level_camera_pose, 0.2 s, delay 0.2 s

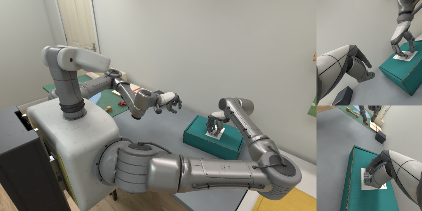R 300 615 766, 0 100 0, -53 0 85, 20, tips 16 33 134, 24 69 135, 7 69 136, -11 69 131. L 109 524 845, 43 85 30, -70 53 -48, 6, tips 16 -34 134, 17 -66 135, 7 -47 80, -11 -43 71. Base. Camera 724, 0 51 86, 100 -1 0
R575654441500600500447500585020t500500500i500500500m500500500r500500500 L527631461543585530430553452006t500500500i500500500m500500500r500500500 B500500500

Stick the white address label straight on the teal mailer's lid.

R581640435500600500454500589041t498488500i500512500m500512500r500512500 L526628463535591524425542449023t498512499i499487500r500499499
